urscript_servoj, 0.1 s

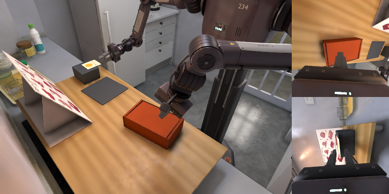R joints 47 88 -127 77 71 2 11, 413 -609 164, 99 -1 -16, -16 0 -99, 25. L joints 88 24 -86 76 -74 10 -32, 568 20 243, 3 -37 -93, 9 -92 38, 0. Torso joints 864. Camera 938 313 711, -54 -55 -64, -71 70 -1
servoj([0.8249, 1.5425, -2.2178, 1.3499, 1.2380, 0.0337, 0.1949]) # right
rq_move(196) # right
servoj([1.5382, 0.4265, -1.5092, 1.3262, -1.2837, 0.1689, -0.5587]) # left
rq_move(255) # left
set_torso([0.864])

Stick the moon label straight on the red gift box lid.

servoj([0.8360, 1.5325, -2.2007, 1.3454, 1.2074, 0.0289, 0.1927]) # right
servoj([1.5383, 0.4253, -1.5097, 1.3239, -1.2834, 0.1691, -0.5597]) # left
rq_move(254) # left
